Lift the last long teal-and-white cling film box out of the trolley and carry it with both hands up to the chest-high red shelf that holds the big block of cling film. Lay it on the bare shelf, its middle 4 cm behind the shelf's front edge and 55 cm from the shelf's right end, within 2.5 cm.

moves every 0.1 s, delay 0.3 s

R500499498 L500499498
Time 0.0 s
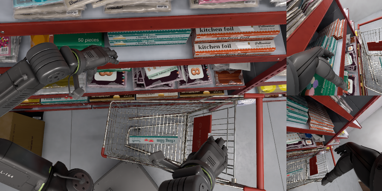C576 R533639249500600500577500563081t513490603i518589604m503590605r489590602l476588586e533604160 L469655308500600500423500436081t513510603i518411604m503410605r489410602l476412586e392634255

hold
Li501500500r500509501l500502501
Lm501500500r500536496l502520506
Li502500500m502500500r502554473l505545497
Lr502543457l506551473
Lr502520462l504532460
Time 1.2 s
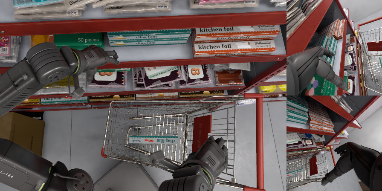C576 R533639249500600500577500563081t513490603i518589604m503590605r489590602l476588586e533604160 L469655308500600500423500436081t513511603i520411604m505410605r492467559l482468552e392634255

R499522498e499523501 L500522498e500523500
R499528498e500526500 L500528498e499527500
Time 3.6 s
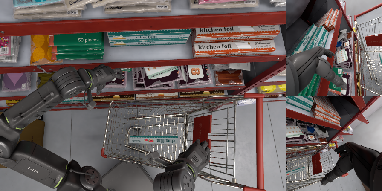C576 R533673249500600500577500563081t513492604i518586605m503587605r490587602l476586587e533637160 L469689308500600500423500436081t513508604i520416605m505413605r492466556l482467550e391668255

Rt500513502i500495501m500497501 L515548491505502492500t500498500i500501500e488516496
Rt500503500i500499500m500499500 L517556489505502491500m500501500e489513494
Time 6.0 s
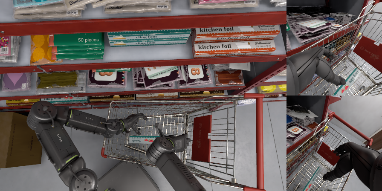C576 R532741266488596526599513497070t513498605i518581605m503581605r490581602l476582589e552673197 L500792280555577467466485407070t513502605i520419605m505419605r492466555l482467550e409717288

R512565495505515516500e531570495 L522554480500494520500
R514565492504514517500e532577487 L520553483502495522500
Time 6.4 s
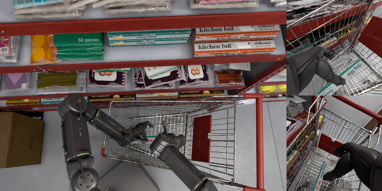C576 R534764268481592535594528478070t513498605i518581605m503581605r490581602l476582589e562696199 L509812273542586470480477405070t513502605i520419605m505419605r492466555l482467550e435730295

R514565491505513518500e514554478 L511542490502497521500
R513562491504513518500 L508533492502497519500
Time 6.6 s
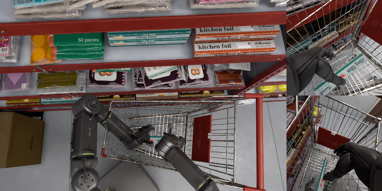C576 R536776267474588539588538471070t513498605i518581605m503581605r490581602l476582589e567710196 L512823270531591472486475404070t513502605i520419605m505419605r492466555l482467550e447736294

R513558491504512517500 L506526494502498515500
R511549492504510514500 L504517496502498510500
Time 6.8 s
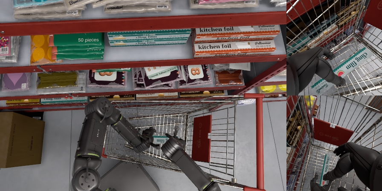C576 R539787266467584543580549466070t513498605i518581605m503581605r490581602l476582589e570720192 L514831268519594473492474404070t513502605i520419605m505419605r492466555l482467550e457740291

R509538494503508510500 L502510498501499506500
R505524496502505506500 L501504499501500503500
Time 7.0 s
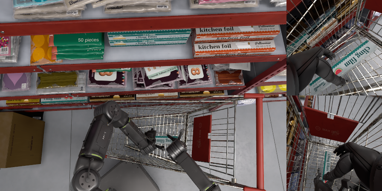C576 R541798265462579548571558461070t513498605i518581605m503581605r490581602l476582589e571728188 L515837267509596475496475403070t513502605i520419605m505419605r492466555l482467550e464743289

R503513498501503504500
R501505498
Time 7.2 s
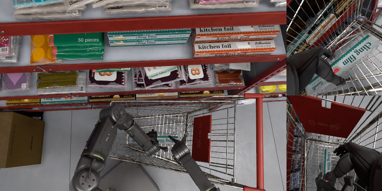C576 R543807264458574552563565458070t513498605i518581605m503581605r490581602l476582589e571733186 L516841267503597476499476403070t513502605i520419605m505419605r492466555l482467550e466745287

R500501499 L500499499500500500500
hold
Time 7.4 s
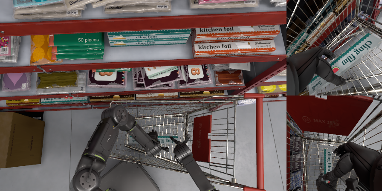C576 R543811264457573554560567457070t513498605i518581605m503581605r490581602l476582589e571735185 L516841267502597476499476403070t513502605i520419605m505419605r492466555l482467550e467745287

hold
hold
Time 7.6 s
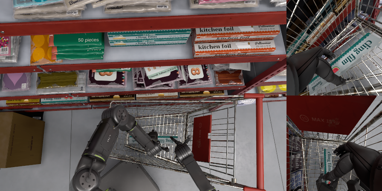C576 R544812263457572555559568456070t513498605i518581605m503581605r490581602l476582589e571736185 L516841267502597476499476403070t513502605i520419605m505419605r492466555l482467550e467745287

hold
hold
hold
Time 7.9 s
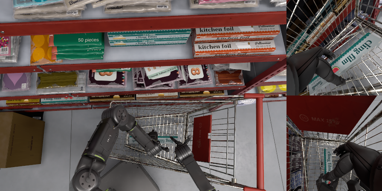C576 R544812263457572555558568456070t513498605i518581605m503581605r490581602l476582589e571736185 L516841267502597476499476403070t513502605i520419605m505419605r492466555l482467550e467745287

L499498499
hold
L500499499
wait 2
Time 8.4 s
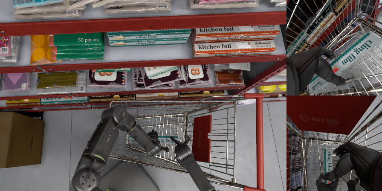C576 R544812263457572555558568456070t513498605i518581605m503581605r490581602l476582589e571736185 L516841267502597476499476403070t513502605i520419605m505419605r492466555l482467550e467745287

L500501499t500497500i500503500m500503500
L499505500t500496500i500502500m500502500
L499512501500500499500t500488501i500506501m500506500r500500499l500500498
L500518502t500497500i500502500m500502500r500500501l500500499
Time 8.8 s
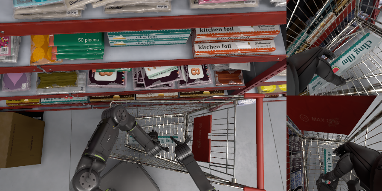C576 R544812263457572555558568456070t513498605i518581605m503581605r490581602l476582589e571736185 L516841267502597476499476403069t513501605i520420605m505420605r492466555l482467550e467745287

L500521501t500502500i500500499r500500501l501500500
L500521500t500501499i500500499m500503500l500500501
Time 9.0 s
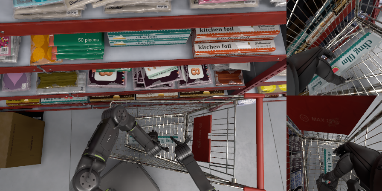C576 R544812263457572555558568456070t513498605i518581605m503581605r490581602l476582589e571736185 L516843267502597476499476403062t513497605i520422606m505422605r492466555l482467550e467746286

L499516499t500497500i500505500m500505500
L500510499t500496500i500507501m500505500
